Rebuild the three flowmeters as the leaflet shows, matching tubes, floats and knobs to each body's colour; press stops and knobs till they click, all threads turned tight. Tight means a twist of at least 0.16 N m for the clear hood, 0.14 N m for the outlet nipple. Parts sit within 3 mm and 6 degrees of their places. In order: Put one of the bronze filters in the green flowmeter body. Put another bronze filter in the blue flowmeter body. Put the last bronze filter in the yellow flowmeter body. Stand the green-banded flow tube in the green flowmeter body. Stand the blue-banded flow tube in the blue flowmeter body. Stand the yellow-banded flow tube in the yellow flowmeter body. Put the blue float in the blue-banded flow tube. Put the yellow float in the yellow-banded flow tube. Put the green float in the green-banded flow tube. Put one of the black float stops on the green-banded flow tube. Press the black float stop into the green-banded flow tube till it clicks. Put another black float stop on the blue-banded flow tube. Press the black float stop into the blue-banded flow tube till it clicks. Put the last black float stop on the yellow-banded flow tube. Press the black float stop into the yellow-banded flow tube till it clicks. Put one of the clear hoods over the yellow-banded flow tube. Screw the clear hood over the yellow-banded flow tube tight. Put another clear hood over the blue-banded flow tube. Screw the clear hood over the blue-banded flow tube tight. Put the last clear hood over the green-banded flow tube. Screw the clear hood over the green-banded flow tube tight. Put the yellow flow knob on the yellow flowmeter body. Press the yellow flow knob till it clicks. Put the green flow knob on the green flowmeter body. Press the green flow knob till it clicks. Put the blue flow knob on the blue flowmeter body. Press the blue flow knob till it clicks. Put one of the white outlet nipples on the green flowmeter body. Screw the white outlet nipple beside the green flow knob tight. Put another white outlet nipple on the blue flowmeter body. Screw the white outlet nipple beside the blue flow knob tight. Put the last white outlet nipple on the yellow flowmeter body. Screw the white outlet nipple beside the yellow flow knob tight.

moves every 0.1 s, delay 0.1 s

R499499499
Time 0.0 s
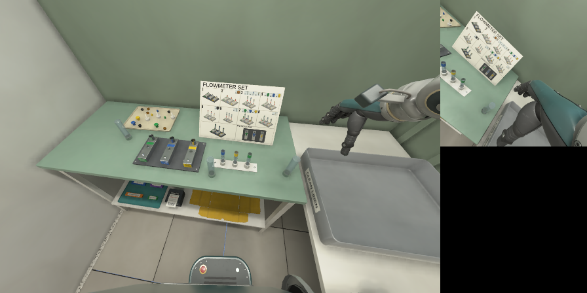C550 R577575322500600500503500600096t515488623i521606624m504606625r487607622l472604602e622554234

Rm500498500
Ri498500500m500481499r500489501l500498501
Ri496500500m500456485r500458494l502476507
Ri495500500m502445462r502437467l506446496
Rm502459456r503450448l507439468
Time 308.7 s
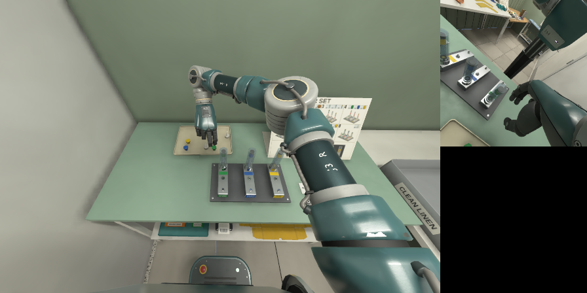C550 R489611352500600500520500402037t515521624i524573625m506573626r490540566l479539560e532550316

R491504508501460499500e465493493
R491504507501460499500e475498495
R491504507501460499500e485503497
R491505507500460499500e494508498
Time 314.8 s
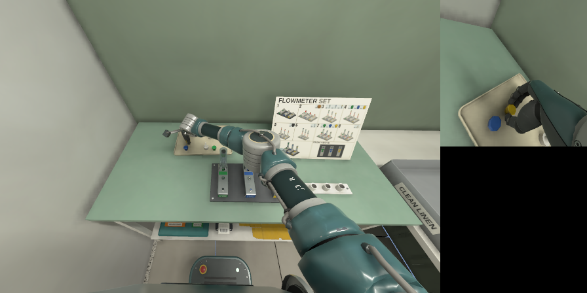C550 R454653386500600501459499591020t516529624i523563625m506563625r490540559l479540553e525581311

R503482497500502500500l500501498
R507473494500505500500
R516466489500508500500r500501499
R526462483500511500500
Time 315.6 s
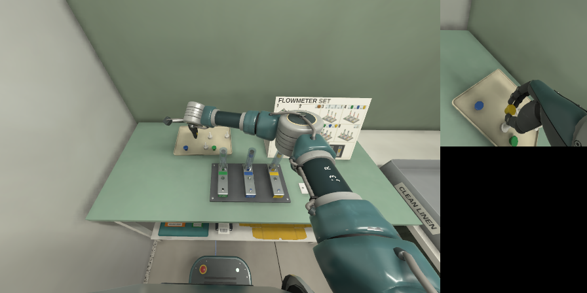C550 R469629377500600501482499598019t516529624i524563625m507563625r490542556l478542551e546569315

R542471474499518499500
R541472474499519499500e532489493
R540473475499519499500e530490492
R540475475499519500500
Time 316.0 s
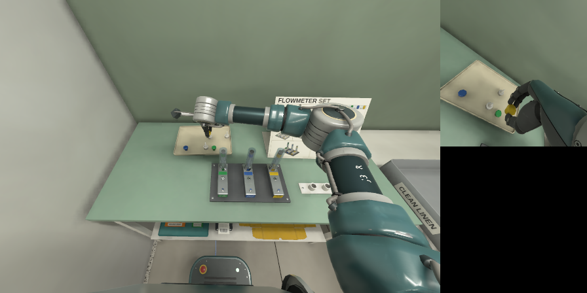C550 R486617367500600502508498600019t516529624i524563625m507563625r490543556l478542551e561562313

R540476476499519499500
R539476476499519499500
R538477476499519499500
R538477477499520500500
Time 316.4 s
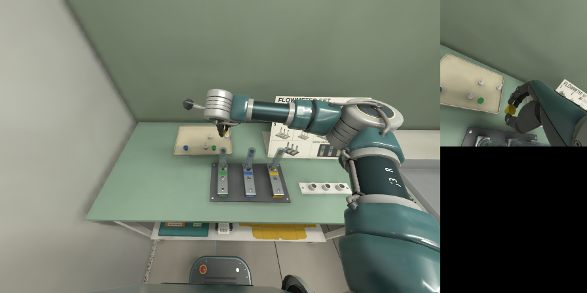C550 R503607357500600501534499594019t516529624i524563625m507563625r490543556l478542551e573557309

R538477477499520500500
R538477477499519499500e522476486
R537477476499519499500e522462483
R538478476499519499500e522456479
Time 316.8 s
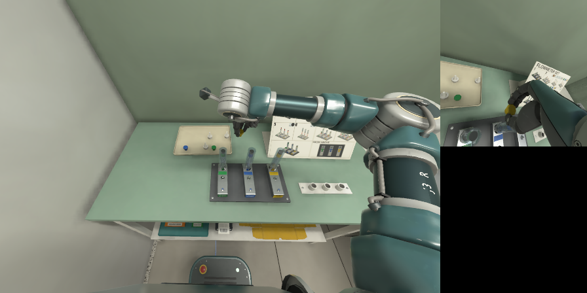C550 R518598348500600502558499581019t516529624i524563625m507563625r490543556l478542551e582551303

R540481475499519499500e521461476
R542485475499519500500e522462471
R543492474499520500500e522467469
R544501473499520500500e523475468
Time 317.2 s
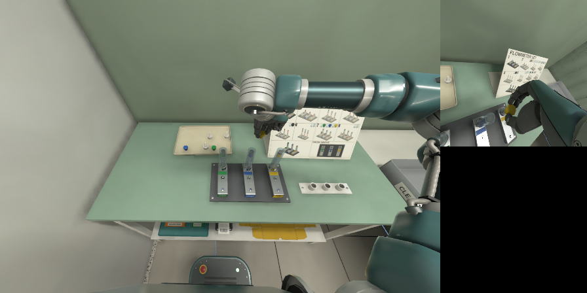C550 R535590339500600502578499563019t516529624i524563625m507563625r490543556l478542551e591534294

R542514474499519500500e521493474
R537528478499519500500
R529541483499518499500
R520550488499518499500
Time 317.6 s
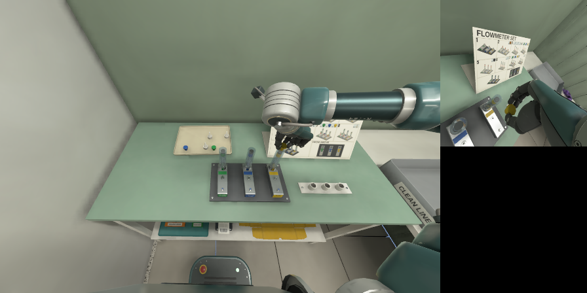C550 R552598329499600501592500540019t516529624i524563625m507563625r490543556l478542551e600530283

R511553492500516500500
R505552495500515500500
R502548497500513500500e492521515
R501542499500510500500
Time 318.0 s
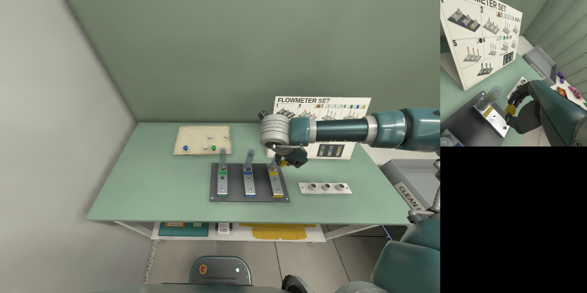C550 R557620326500600500598500518019t516529624i524563625m507563625r490543556l478542551e600541287

R500534499500507500500
R499527499500506500500
R499520499e498515504
R499513499e500514501
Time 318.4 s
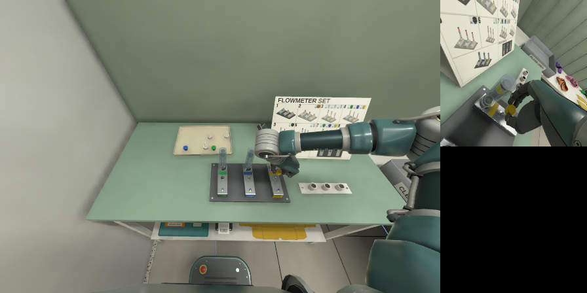C550 R557634326500600500600500508019t516529624i524563625m507563625r490543556l478542551e597548291

R499507499e501506500
Re500502500
hold
hold
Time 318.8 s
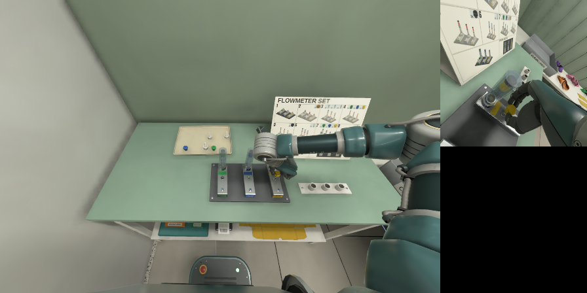C550 R557637326500600500600500508019t516529624i524563625m507563625r490543556l478542551e597551292

hold
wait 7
R498500499
R499502499
R499504498
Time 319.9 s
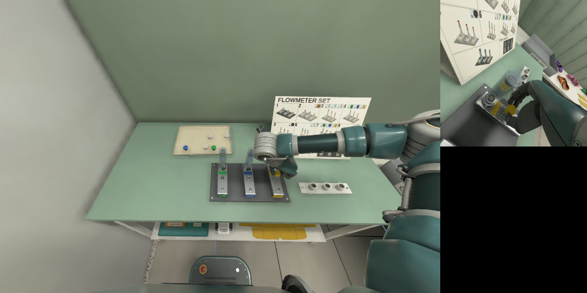C550 R557636326500600500600500508019t516529624i524563625m507563625r490543556l478542551e597551292

hold
R499503498
R499503499
R499504499
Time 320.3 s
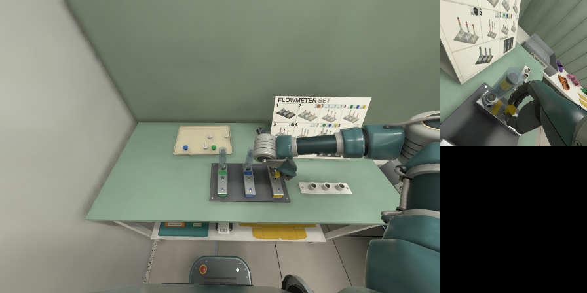C550 R557638326500600500600500508019t516529624i524563625m507563625r490543556l478542551e596552292

R499504499
R499505499
R499505499t500510498m499492497
R499504499
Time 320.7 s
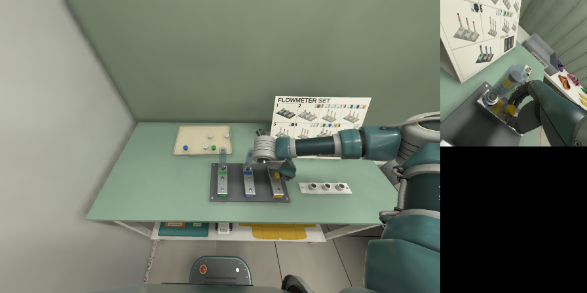C550 R557640326500600500600500507019t516529624i524563625m507563625r490543556l478542551e596553293

R499504499
R499503499
hold
hold
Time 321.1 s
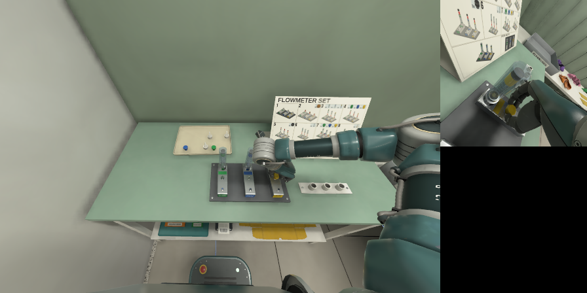C550 R557642326500600500600500508019t516528624i524563625m506562625r490543556l478542551e596554293

Rt500508498i499498500m500495498
Rt500503500i500499500m500498500
Rt500499500i500501500m500501500
Rt500499500m500501500
Rt500498500i500502500m500502500
Rt500498500i500503500m500502500
Rt500496500i500504500m500504500
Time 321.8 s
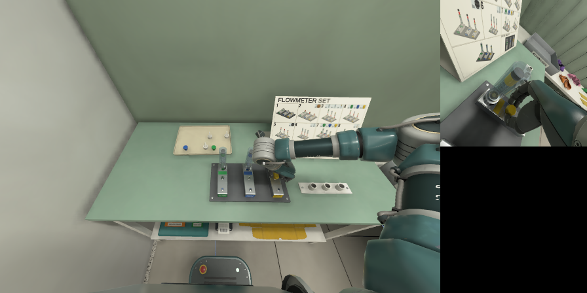C550 R557642326500600500600500508023t516526624i524564625m506564625r490543556l478542551e596554293

Rt500497500m500505500r500499502l500499501
Ri500503500r500499504l500498504
Rm500503500l501497504
Ri500502500r500499506l501499505
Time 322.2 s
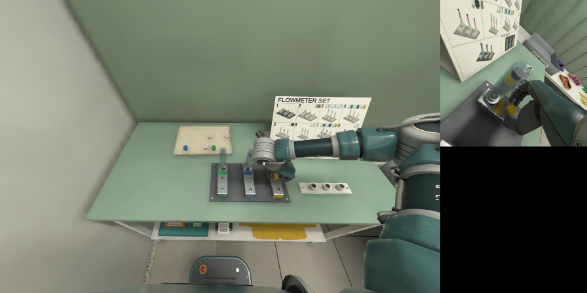C550 R557642326500600500600500508031t516523624i524568625m506569625r490542558l478541552e596554293

hold
Rr500499505l500500503
Rr500500502
R499498499r500500502l500500502
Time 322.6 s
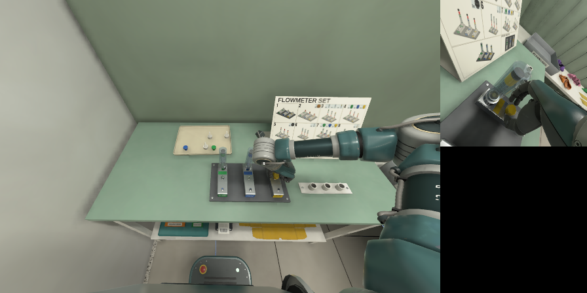C550 R557642326500600500600500508033t515523624i524570625m506571625r490540564l478540557e596554293

R499496499
R499493499l501500501
R498490499
R497489499
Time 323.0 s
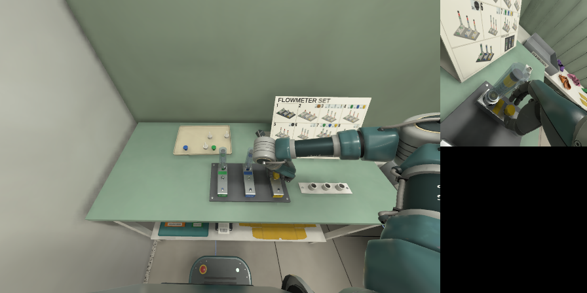C550 R557640326500600500600500508033t515523624i524570625m506571625r490540566l478539559e596553293

R493491499500501499500
R489494499
R486497499
R487500499
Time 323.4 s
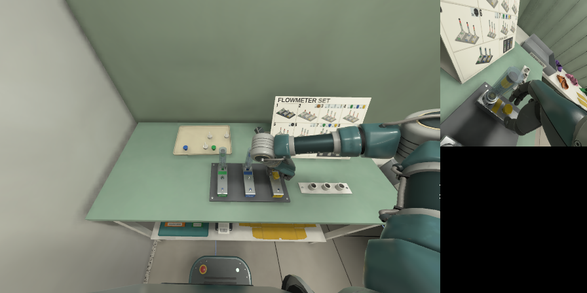C550 R555637326501600500600499507033t515523624i524570625m506571625r490540566l479539559e595552294

R490502499
R494503499
R497504499
R499504499
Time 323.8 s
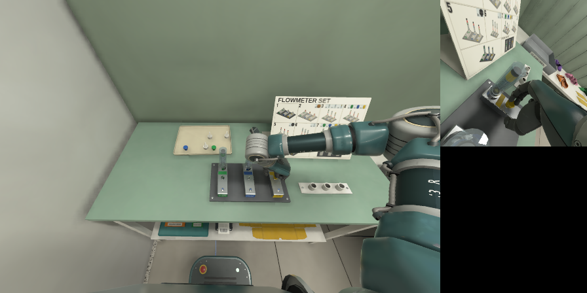C550 R551638326501600500600499507033t515523624i524570625m506571625r490540566l479539559e592553296

R499505499
R499506499i500501501
R499508499m501501501
R499510499
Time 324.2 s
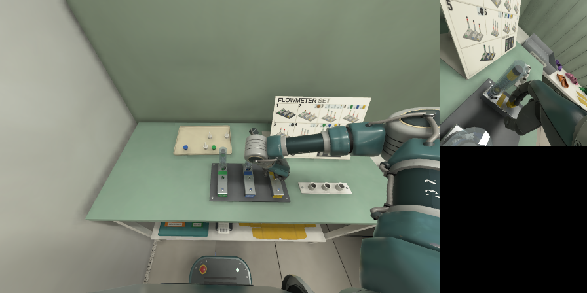C550 R551639326501600501600499507032t515523624i524570625m506570624r490540566l479539559e592554297

R499511499499500501500
Ri500502501
R498512498
Ri500503501m501502502
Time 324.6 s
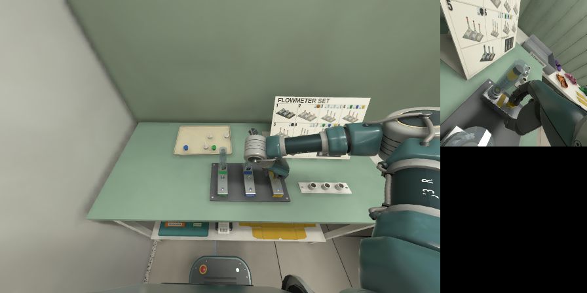C550 R552639327503600501600497506032t515523624i524569625m506570624r490540566l479539559e591554298

Rm501503502
R499511498
Ri500503501
R499508498m501503503
R499505498i500504502
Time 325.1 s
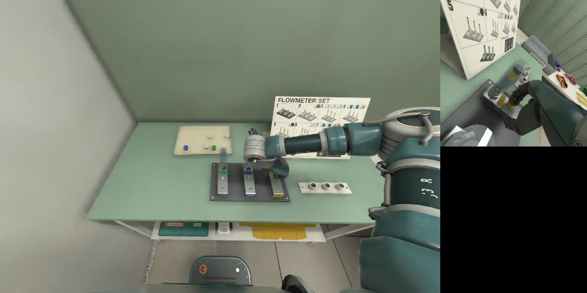C550 R552639327503600501600497506032t515523624i524570625m506570624r490540566l479539559e591554299

R499502498
R499499499
R499497499
R499494499t500499500i500504500m500504501
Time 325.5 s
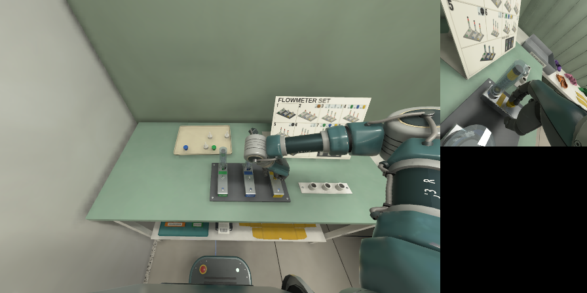C550 R551638326502600500600498507033t515523624i523572626m507571626r490540566l479539559e592554297

R499489498t500498500i500501499m500504500
R497484497500499500500i500499499m499501499
R491476495500497500500m499499498
R484470493500496500500e497482501
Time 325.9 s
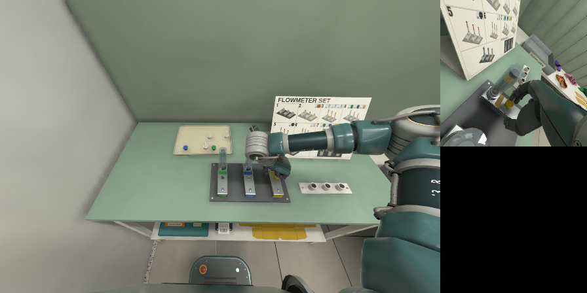C550 R551634326501600500600499507038t515521624i524574626m507575627r490540566l479539559e592552296

R473465489500494500500m500499499e487474507
R462465486500493500500e476465513
R454467489500492500500e463461517
R452471497500491499500e459464517
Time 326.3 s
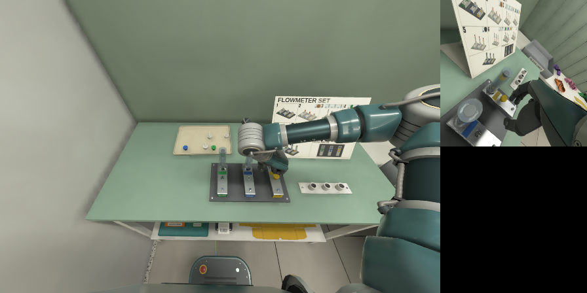C550 R541621322500600500599500515037t515521624i524573626m506573625r490540566l479539559e587542299

R452474511500491500500e456467514
R455477524499490500500e459474511
R459480534499490500500
R462482539500489500500
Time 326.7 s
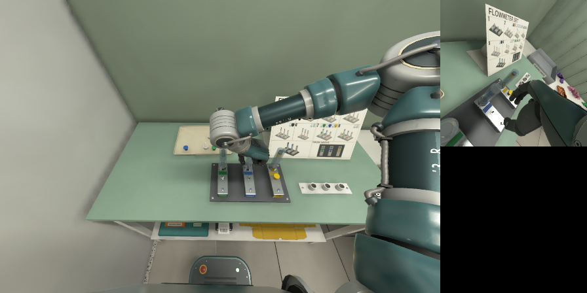C550 R522610326501600500596499528037t515521624i524573626m506573625r490540566l479539559e569528305

R465484543501489500500
R466486545501489501500
R467490547500489501500
R468496548501489500500
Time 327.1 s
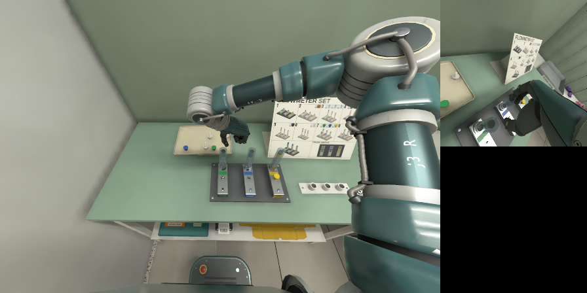C550 R508604343501600500591499542037t515521624i524573626m506573625r490540566l479539559e557526309

R469507546501489500500
R471519544501490500500
R475532538501490500500
R480543530501490500500
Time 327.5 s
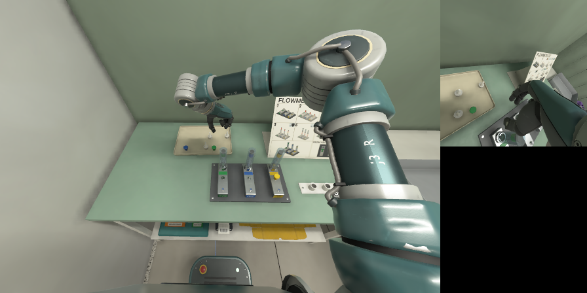C550 R495606363501600499583500555037t515521624i524573626m506573625r490540566l479539559e544532313

R487550520501491501500
R492552513501493501500
R496548507501494500500
R497543504501495500500
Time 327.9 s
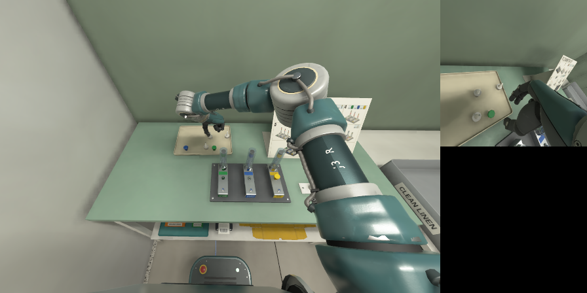C550 R489624373501600499576500565037t515521624i524573626m506573625r490540566l479539559e536545315

R498534501501496500500
R499527500501497500500e500524501
R500518499
R501512499
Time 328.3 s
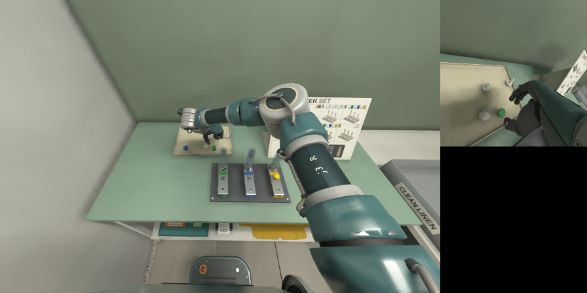C550 R488639374501600500572499570037t515521624i524573626m506573625r490540566l479539559e534555316

R500504499e501510500
hold
hold
hold
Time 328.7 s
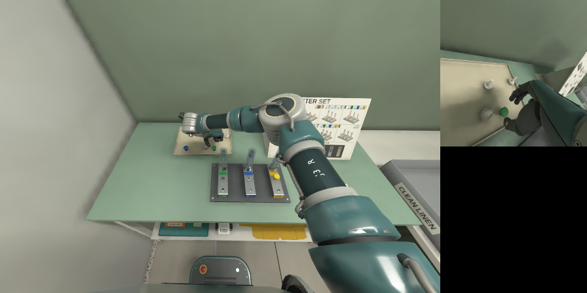C550 R488643374501600500572499570037t515521624i524573626m506573625r490540566l479539559e534559316

hold
R500503500
R501508500
R501514500
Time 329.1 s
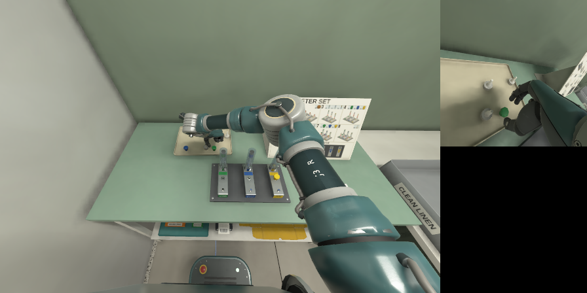C550 R489644374501600500572499570037t515521624i524573626m506573625r490540566l479539559e534560316

R501518500
R501518499
R500515499t500503500i500496500m500498500e500517498
R500510499t500505500i500494500m500495500e499514499
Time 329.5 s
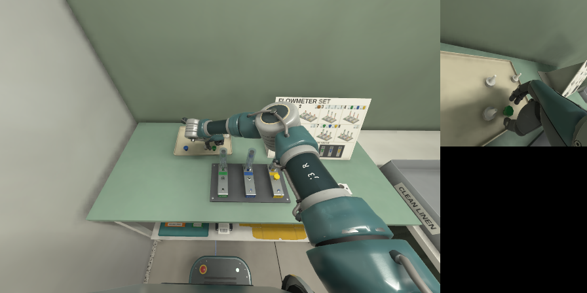C550 R489651375501600500572499570037t515521624i524573626m506573625r490540566l479539559e533564316

R500506499i500494500
Rt499504500i500493499m500495500
R499501498t499504500i500493499m500495500
Rt500504500i500494500m500495500
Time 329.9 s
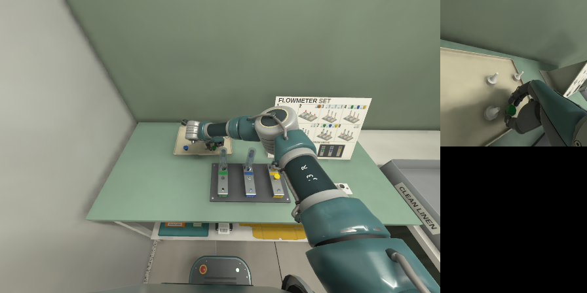C550 R489652375501600500572499570024t515526624i524565625m506567625r490540566l479539559e533567315

Rt500505500i500496500m500495500
Rt500501500i500499500m500499500
Rt501505499i499498499m500498499r500500499
Rt501510497i499496498m500497498r500500497l500500498
Rt501512496i499495498m500495498l501500497
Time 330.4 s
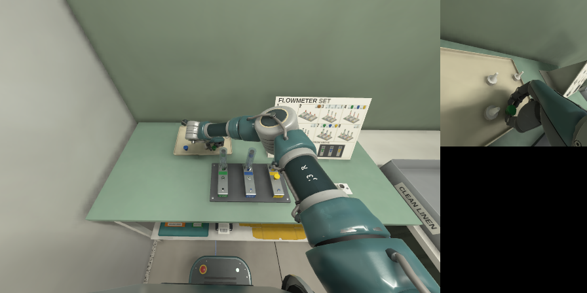C550 R489652375501600500572499570021t515528625i524562626m506564625r490540566l479539559e533567315

R500498499t501511497r500500497
R500493499t501511497i499493498m500494498r500500497l501501498
R499486499l500500498
R499476499500501500500r500500497l500500498
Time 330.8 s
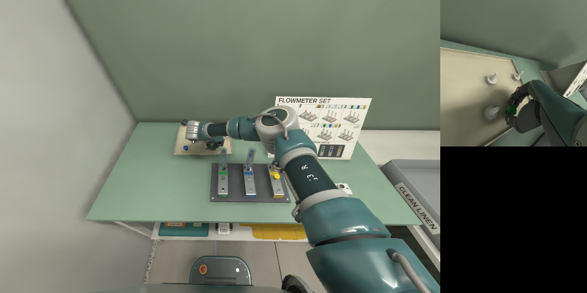C550 R489652374501600500572499570019t515529624i524562625m506564625r490540562l479540556e534566315

R500466499500502500500l500500498
R500455499500503500500r500501497l500501498
R499448498500503500500
R499444497500503500500i499494499r500501498l500501498
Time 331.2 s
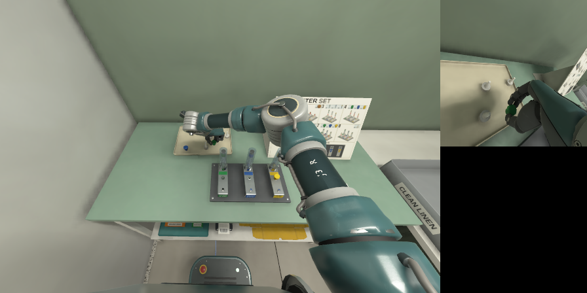C550 R489639374501600500573499568019t515529624i524562625m507564625r490540559l478540553e536558316

R500443496500504500500
R501443493500504500500t500511497r500501498
R502444490500504500500
R504446484500505500500
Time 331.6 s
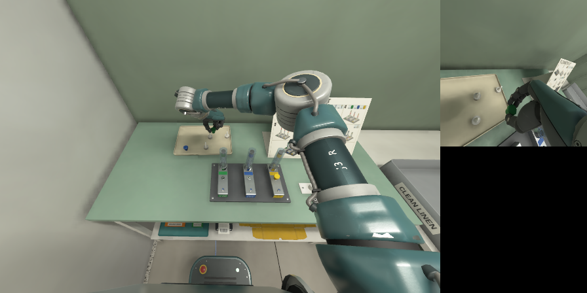C550 R490616373500600501577499564019t515529624i524562626m507564625r490541557l478541552e539545315

R506449478499505500500
R509458467499505499500
R512470458500505499500
R514487451500505500500e522481491
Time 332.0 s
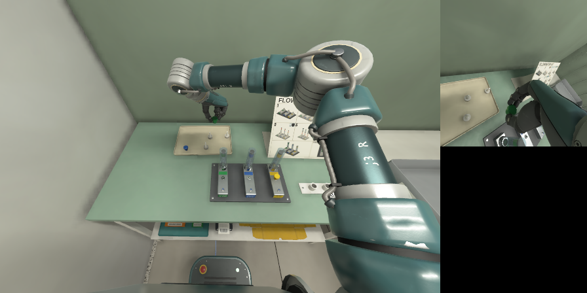C550 R492595365500600501581499559018t514529624i524561626m507564625r490542556l478541551e545533312

R516501448499505500500e520482491
R516514447499505500500e515486492
R515521448499505499500e513494495
R513527450499505499500e510503499
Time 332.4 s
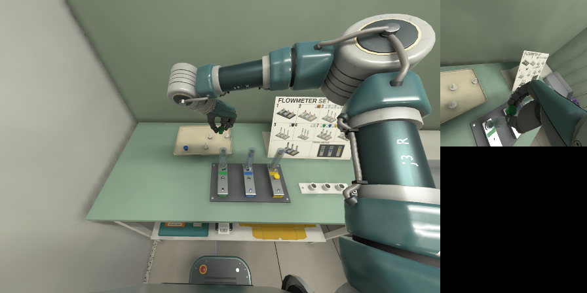C550 R498593345500600501585499553018t514529624i524561626m507564625r490542556l478541551e553525309

R512531453499505500500
R508538460499505500500
R504544469499505500500
R496548487499504500500
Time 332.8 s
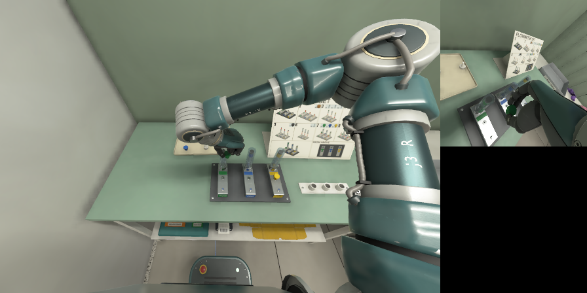C550 R504606326500600501588499547018t514529624i524561626m507564625r490542556l478541551e556528310

R490548502499503500500t502511498i499494498r500501499l500501499
R489543510500503500500
R491537509
R495529505500502500500
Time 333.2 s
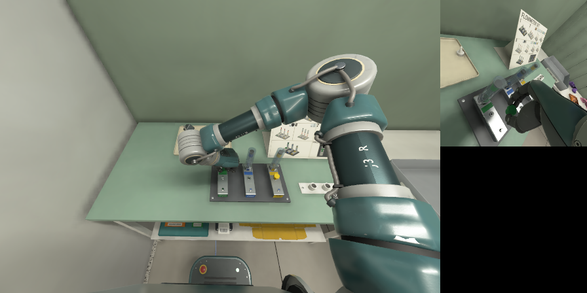C550 R501625325501600500591499542019t515529625i524561625m507564625r490543556l478542551e550540314

R497523501
R498516500
R499510499
R499504499
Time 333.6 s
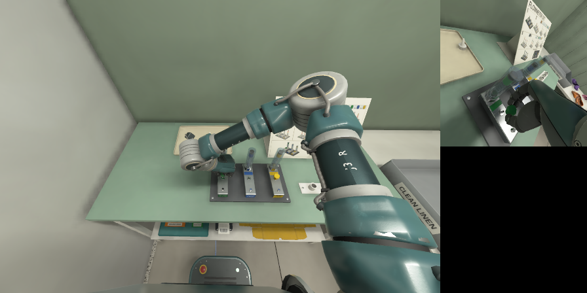C550 R500635326501600500591499541019t515529625i524561625m507564625r490543555l478542550e547547315

R499501499
hold
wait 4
R499501500
R499502501
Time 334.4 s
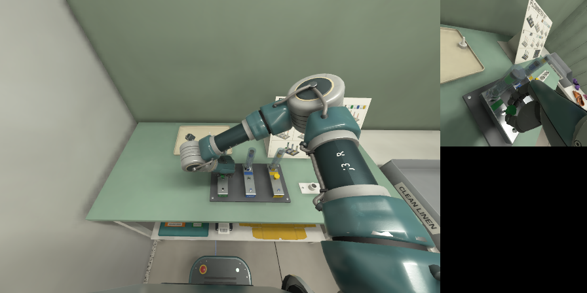C550 R500636326501600500591499541019t515529625i524561625m507564625r490543555l478542550e547548316

R499503501
R498502501
R498502501
R499503500
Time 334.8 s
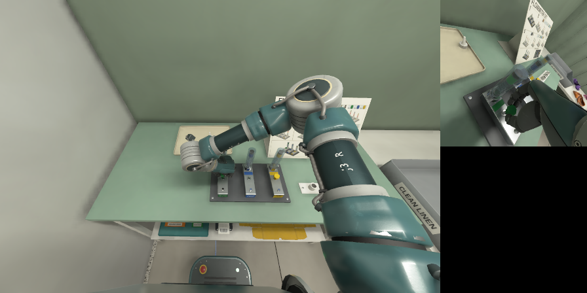C550 R500638327501600500591499541019t515529625i524561625m507564625r490543555l478542550e546549316

R499504499
R499505499
R499504499
R499504499
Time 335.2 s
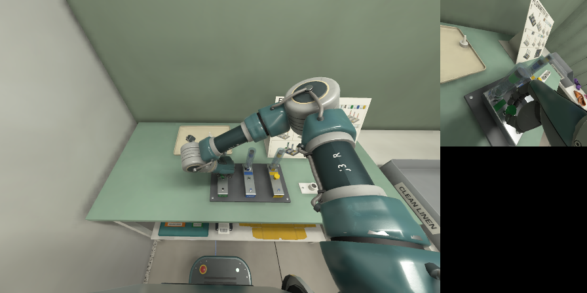C550 R500639327501600500591499541019t515529625i524561625m507564625r490543555l478542550e546550316

R499504499
R499505499
R499504499
hold
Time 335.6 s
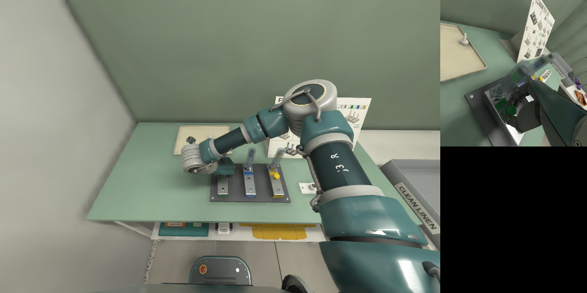C550 R500641327501600500591499541019t515529625i524561625m507564625r490543555l478542550e546551316

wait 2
Rt501506498i499497499m500497499
Rt500501500i500499500m500499500
Rt500499500i500501500m500501500
Rt500499500i500502500m500502500
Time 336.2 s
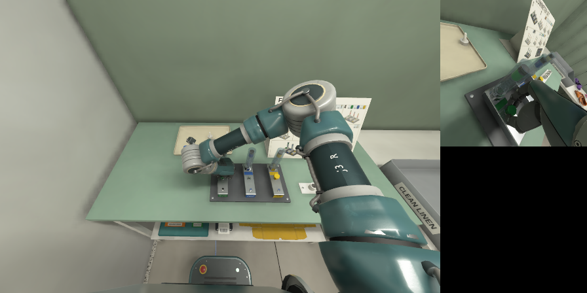C550 R500642327501600500591499541020t515528625i524562626m507564625r490543555l478542550e545551316

Rt500498500i500502500m500503500
Rt500497500i500503500m500503500
Rt500495500i500508500m500505500r500499504l501498503
Rt500497500i500507500l500499503
